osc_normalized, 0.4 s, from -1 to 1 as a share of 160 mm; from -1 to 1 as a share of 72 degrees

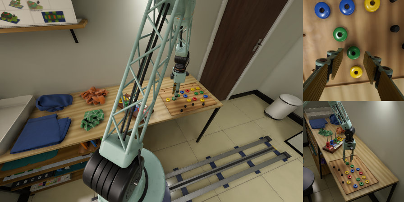R -485 -538 67, 0 0 -100, 27 96 0, 54. Base. Head -108 44. Camera -45 132 727, -22 -69 -69, -95 31 0

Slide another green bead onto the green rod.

[0.000, 0.002, -0.068, 0.000, 0.000, 0.000, 0.38, 0.000, 0.000, 0.000, 0.000, 0.000]
